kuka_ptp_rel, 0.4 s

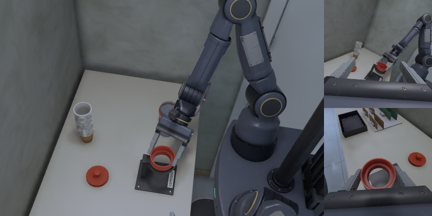R joints -10 29 -1 136 105 26 15, 366 0 944, 28 73 -63, 94 -35 1, 79. L joints 70 19 27 105 50 94 64, 372 299 1115, 30 -95 -7, -91 -30 28, 110. Torso joints 524. Base. Camera 353 633 1968, 3 -63 -78, -99 -14 7

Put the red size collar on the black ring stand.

R: PTP_REL {A1 0.06, A2 1.38, A3 -0.54, A4 0.01, A5 1.84, A6 0.76, A7 -2.49}
R: GRIP(110.0)
